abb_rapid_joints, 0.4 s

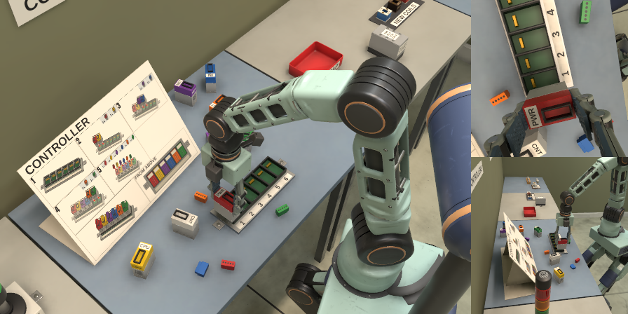R joints -22 8 -32 127 6 46 94, 379 -50 106, 0 0 -100, -95 31 0, 57. Torso joints 239. Base. Camera 101 605 1167, 23 -58 -79, -93 -37 0
MoveAbsJ [-22.3,8.4,-32.4,127.4,6.3,45.8,93.8], vmax, fine, tool0;
g_MoveTo 56.7;
Set_torso [239.3];
Set_base [0.0,0.0,0.0];

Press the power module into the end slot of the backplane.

MoveAbsJ [-20.0,9.2,-33.4,127.0,6.8,45.1,90.9], vmax, fine, tool0;
g_MoveTo 47.5;
